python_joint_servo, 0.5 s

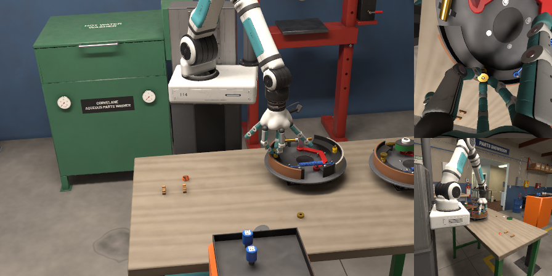R joints -41 21 121 0 37 55, 398 290 105, 0 0 -100, 97 -24 0, 19, tips 0 -18 146, 109 -35 133, 10 14 146, -10 14 146, -109 -36 133. Torso joints 722. Base. Camera 1966 267 1006, -87 -11 -48, -11 99 -4
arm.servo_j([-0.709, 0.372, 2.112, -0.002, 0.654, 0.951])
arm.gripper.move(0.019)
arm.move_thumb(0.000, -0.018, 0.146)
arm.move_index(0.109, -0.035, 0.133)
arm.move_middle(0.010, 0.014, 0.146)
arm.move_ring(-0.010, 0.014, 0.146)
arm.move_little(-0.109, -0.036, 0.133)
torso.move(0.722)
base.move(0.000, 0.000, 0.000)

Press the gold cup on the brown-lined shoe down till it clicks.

arm.servo_j([-0.709, 0.366, 2.113, -0.002, 0.659, 0.951])
arm.gripper.move(0.015)
arm.move_thumb(0.000, -0.016, 0.145)
arm.move_middle(0.009, 0.012, 0.146)
arm.move_ring(-0.008, 0.012, 0.145)
arm.move_little(-0.105, -0.034, 0.136)
